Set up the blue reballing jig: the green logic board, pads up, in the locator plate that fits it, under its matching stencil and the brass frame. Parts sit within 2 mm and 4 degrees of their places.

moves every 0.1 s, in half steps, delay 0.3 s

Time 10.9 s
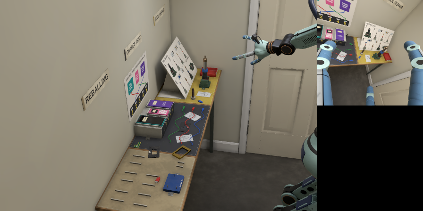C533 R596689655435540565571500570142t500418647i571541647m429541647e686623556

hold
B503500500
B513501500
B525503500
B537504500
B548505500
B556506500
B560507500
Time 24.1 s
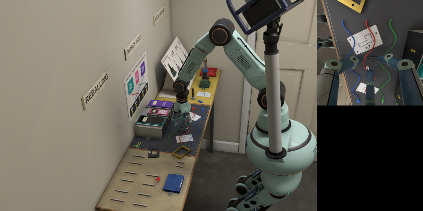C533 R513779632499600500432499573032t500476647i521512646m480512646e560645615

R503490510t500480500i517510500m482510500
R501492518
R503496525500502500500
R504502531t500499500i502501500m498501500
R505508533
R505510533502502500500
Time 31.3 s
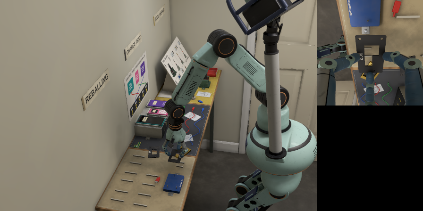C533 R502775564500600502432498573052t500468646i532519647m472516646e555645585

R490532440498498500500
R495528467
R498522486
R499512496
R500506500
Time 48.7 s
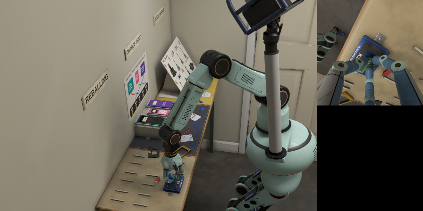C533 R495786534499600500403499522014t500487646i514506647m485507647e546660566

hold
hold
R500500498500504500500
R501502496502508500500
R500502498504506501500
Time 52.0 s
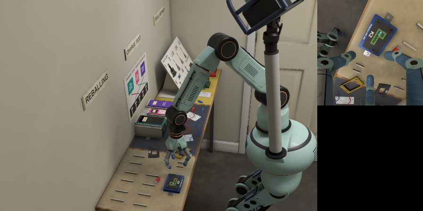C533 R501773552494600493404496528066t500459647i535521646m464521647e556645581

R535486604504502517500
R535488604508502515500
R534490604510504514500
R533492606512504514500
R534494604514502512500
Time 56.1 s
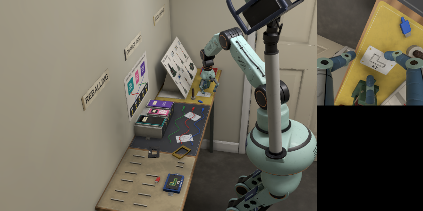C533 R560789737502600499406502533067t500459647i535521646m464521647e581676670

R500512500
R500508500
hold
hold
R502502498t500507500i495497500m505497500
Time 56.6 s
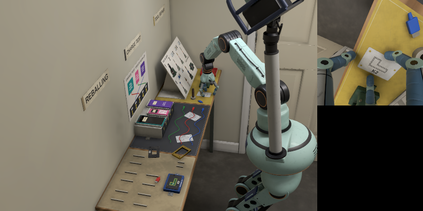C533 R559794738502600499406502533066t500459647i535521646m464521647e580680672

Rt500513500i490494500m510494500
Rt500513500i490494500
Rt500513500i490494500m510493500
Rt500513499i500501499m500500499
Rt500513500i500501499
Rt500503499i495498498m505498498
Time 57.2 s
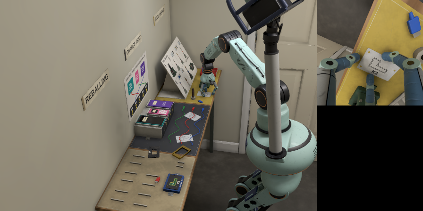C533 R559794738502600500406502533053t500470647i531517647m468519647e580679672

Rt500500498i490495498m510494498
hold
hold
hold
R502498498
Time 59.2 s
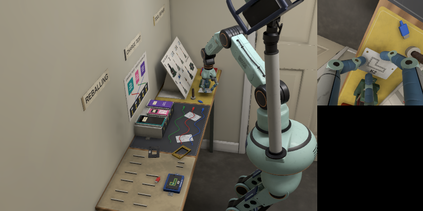C533 R561784734502600499406502535043t500482645i531514647m468515647e581670667

R473468395500522500500
R471474395500522500500
R471478395500522500500
R471480393498522500500
R469484394498522500500
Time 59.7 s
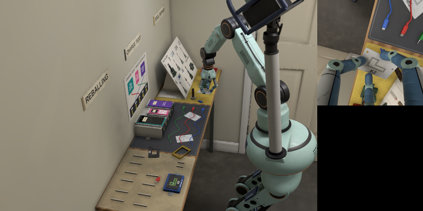C533 R556773710501600501414501551043t500482645i531514647m468515647e580651650

R466486396500524500500
R466488396500522500500
R468488398500522500500
R467490394498524500500
R466492396498522502500
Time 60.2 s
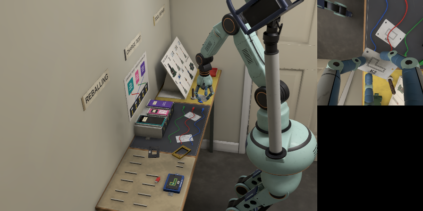C533 R547768681501600502427500568042t500482645i531514647m468515647e579640633

R465494394500522502500
R465494396500522500500
R464496398500522500500
R463496396500522502500
R464498398500522502500
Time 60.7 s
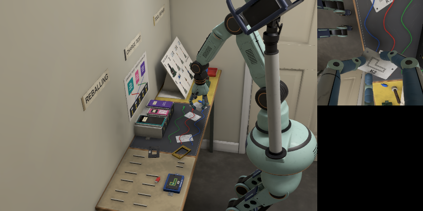C533 R538766652501600502443499582042t500482645i531514647m468515647e579634618

R463498396500524502500
R463500396498522502500
R463502396498522502500
R463504396500522502500
R460504397500522502500
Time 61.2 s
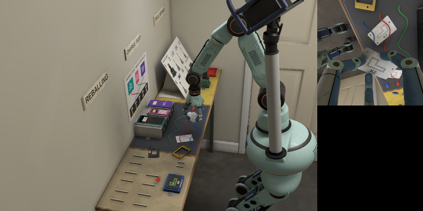C533 R528765624501600503462497592042t500482645i531514647m468515647e577632607

R461506395500524502500
R461508395500524502500
R462510398498522502500
R461512395498522502500
R460512397500522502500
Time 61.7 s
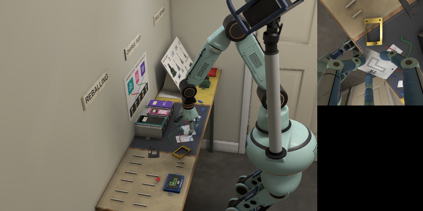C533 R518766595500600504483496598042t500482645i531514647m468515647e571634598

R460514397500522502500
R460518397500522502500
R460522397500522502500
R462526398500522502500
R464534402500522502500
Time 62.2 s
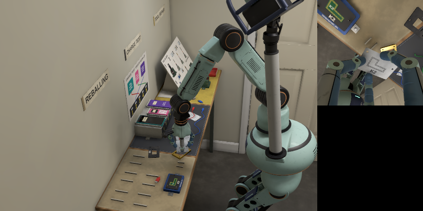C533 R508769567500600504504496600042t500482645i531514647m468515647e561641585

R466540410500520502500
R472544427498514502500
R479544448498510502500
R490536474
R495526491500502502500
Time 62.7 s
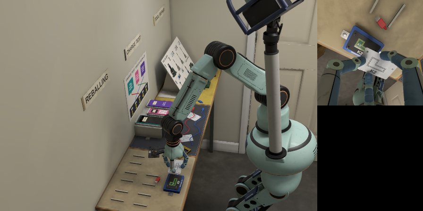C533 R498777540500600505524495597042t500482645i531514647m468515647e550654569

R498514498
R500504500
hold
hold
R502504500498500502500
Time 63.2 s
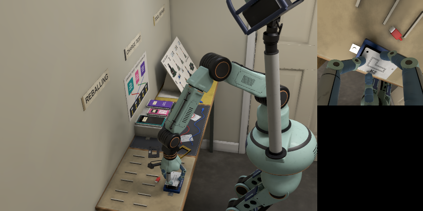C533 R495785532500600505529496596042t500482645i531514647m468515647e546661564

R502508500
R502510500498500500500
R500512500
R500514500
R500514500502500498500
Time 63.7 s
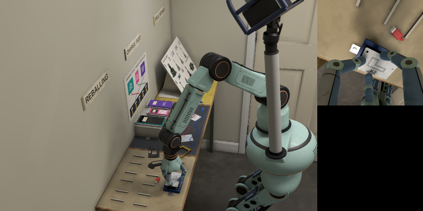C533 R495786532499600504529497596042t500482645i531514647m468515647e546661564

R500512500
R498508500502500500500
hold
R500500500
hold
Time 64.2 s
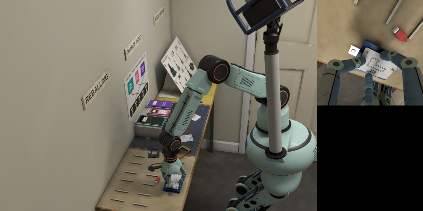C533 R495790532500600504529496596042t500482645i531514647m468515647e544664563

hold
Rt500498501i492499498m509499498
Rt500490502i497502499m504501499
Rt500481502i503506499m499504499
Rt500479501i505507499m497506499
Ri506505500
Rt500494500m497503500
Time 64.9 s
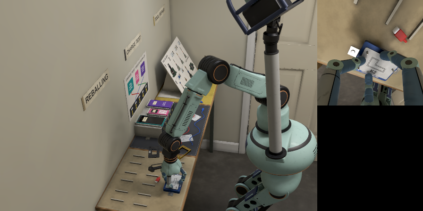C533 R495790532500600504529496596044t500480645i530514647m467515647e544664563

hold
hold
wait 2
R500484500t500494500i505503500m495503500
R502468502498498500500
R505460519492492503500
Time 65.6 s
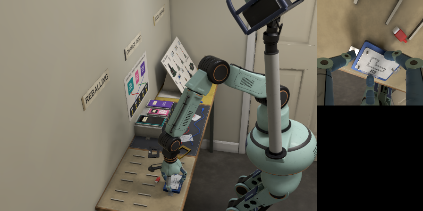C533 R495790532500600505529496596066t500459647i535520647m464521646e544664563

R508460542483482506500
R513464566475470517500
R518472585474460529500
R521482596487456536500
R520490598502456539500
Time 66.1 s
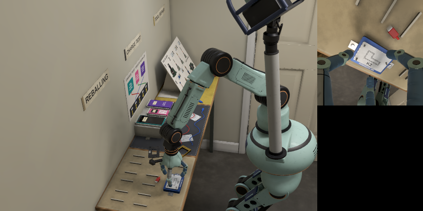C533 R496782536497600498522503597077t500453647i540523646m460523646e548656569

R519494596512456530500
R517498593518456515500
R514504597522454501500
R514506597522452487500
R513512595522452475500
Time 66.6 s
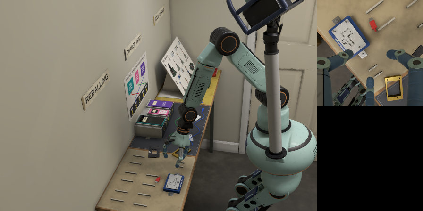C533 R500777561472595485480510598077t500453647i540523646m460524646e558643587

R511518591522454471500
R509524576520462473500
R506528555515472480500
R503526533510484487500
R502520514505492495500
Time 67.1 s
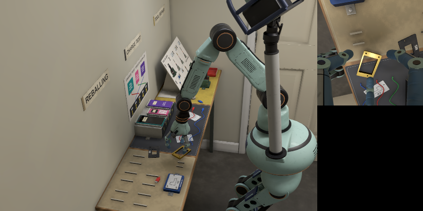C533 R505780587488599494440498580077t500453647i540523646m460524646e557644597

R501510504
hold
R500500500
hold
R500502500
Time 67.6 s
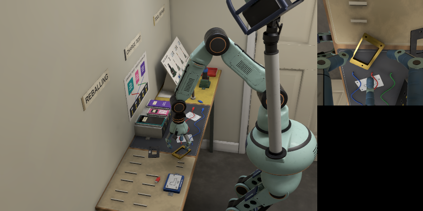C533 R506786595499600500429499570077t500453647i540523646m460524646e552648599

R498512500
R498524500
R498528500
R500526500
R500518500
R500512500
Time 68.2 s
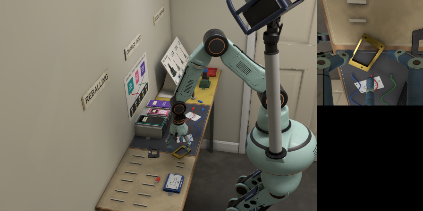C533 R506788595499600500429499570077t500453647i540523646m460524646e550650599

R500506500
hold
hold
Rt500506500i495497500m505497500
Rt500512500i490494500m510494500
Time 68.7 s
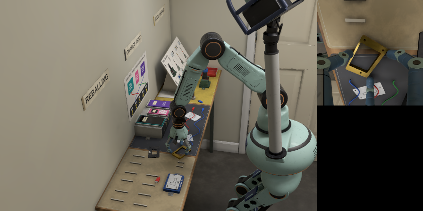C533 R506793595499600500429499570077t500453647i540523646m460524646e547653599

Rt500512500i490494500m510494500
Rt500498500i490494500m510494500
Rt500498500i500499500m503497500
Rt500505499i497497499m503497499
Rt500510498i495496497m504496498
Rt500510498i493495498m505496498
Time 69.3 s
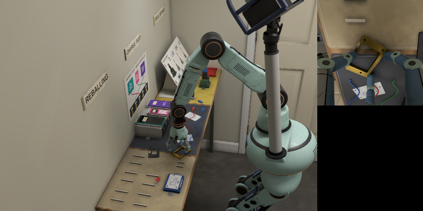C533 R506793595499600500429499570060t500461647i532520647m468520647e547653599

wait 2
R500496500
R500490500
R500482500
R500474498500498500500
R497462481500494500500
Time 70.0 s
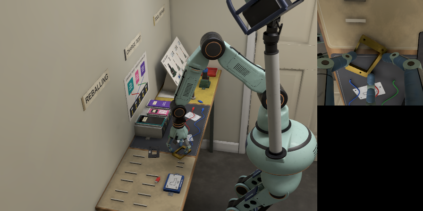C533 R506793595499600500429499570057t500461647i529520646m471520646e547653599

R492454458500490500500
R486458431500484500500
R481466410500478498500
R478476400500474498500
R477482396500474500500
